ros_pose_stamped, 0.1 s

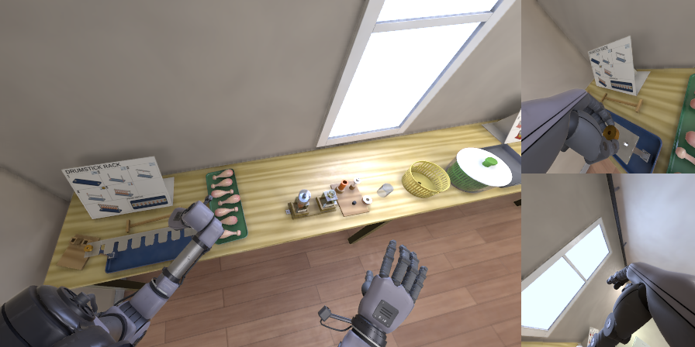R 447 -165 519, 89 -5 -45, 45 1 89, 96, tips 15 -12 123, 26 105 124, 5 106 125, -16 106 122, -40 102 103. L 281 429 256, 0 0 -100, 28 -96 0, 19, tips 15 -30 124, 22 -65 126, 5 -63 125, -12 -42 56, -28 -40 51. Base. Camera 218 38 1043, 45 30 -84, 55 -83 0
right_pose: {position: {x: 0.4470, y: -0.1651, z: 0.5191}, orientation: {x: 0.611, y: 0.595, z: 0.353, w: 0.385}}
right_gripper: {position: 0.0960}
right_thumb: {thumb_x: 0.0150, thumb_y: -0.0121, thumb_z: 0.1231}
right_index: {index_x: 0.0259, index_y: 0.1054, index_z: 0.1244}
right_middle: {middle_x: 0.0050, middle_y: 0.1064, middle_z: 0.1253}
right_ring: {ring_x: -0.0161, ring_y: 0.1062, ring_z: 0.1217}
right_little: {little_x: -0.0397, little_y: 0.1020, little_z: 0.1032}
left_pose: {position: {x: 0.2808, y: 0.4293, z: 0.2564}, orientation: {x: -0.990, y: -0.141, z: 0.001, w: 0.001}}
left_gripper: {position: 0.0190}
left_thumb: {thumb_x: 0.0151, thumb_y: -0.0299, thumb_z: 0.1239}
left_index: {index_x: 0.0221, index_y: -0.0650, index_z: 0.1256}
left_middle: {middle_x: 0.0050, middle_y: -0.0628, middle_z: 0.1250}
left_ring: {ring_x: -0.0117, ring_y: -0.0422, ring_z: 0.0565}
left_little: {little_x: -0.0276, little_y: -0.0397, little_z: 0.0513}
base: {forward: 0.0000, left: 0.0000, turn_left: 0.000}

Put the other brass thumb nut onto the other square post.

right_pose: {position: {x: 0.4469, y: -0.1652, z: 0.5189}, orientation: {x: 0.611, y: 0.595, z: 0.353, w: 0.385}}
right_ring: {ring_x: -0.0161, ring_y: 0.1062, ring_z: 0.1218}
left_pose: {position: {x: 0.2808, y: 0.4293, z: 0.2484}, orientation: {x: -0.990, y: -0.141, z: 0.001, w: 0.001}}
left_gripper: {position: 0.0042}
left_thumb: {thumb_x: 0.0171, thumb_y: -0.0474, thumb_z: 0.1182}
left_index: {index_x: 0.0211, index_y: -0.0542, index_z: 0.1224}
left_middle: {middle_x: 0.0050, middle_y: -0.0553, middle_z: 0.1215}
left_ring: {ring_x: -0.0115, ring_y: -0.0419, ring_z: 0.0567}
left_little: {little_x: -0.0274, little_y: -0.0398, little_z: 0.0512}
base: {forward: -0.0001, left: -0.0001, turn_left: 0.000}
